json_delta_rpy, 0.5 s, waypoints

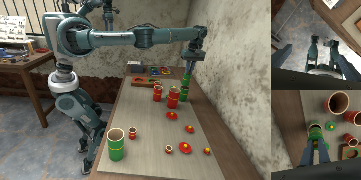R 585 -443 1021, -1 0 -100, -91 42 1, 12. L 313 163 1160, 0 0 -100, 0 -100 0, 110. Base. Camera -18 -962 1321, 40 76 -51, 90 -44 4

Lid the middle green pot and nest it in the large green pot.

{"right": {"position": {"x": -1.0, "y": -4.4, "z": -12.7}, "rotation": {"roll": -0.6, "pitch": -0.4, "yaw": 0.0}, "grip": 0.00}, "left": {"position": {"x": -0.1, "y": 0.1, "z": 0.0}}, "base": {"forward": -0.3, "left": -0.5, "turn_left": 0.0}}
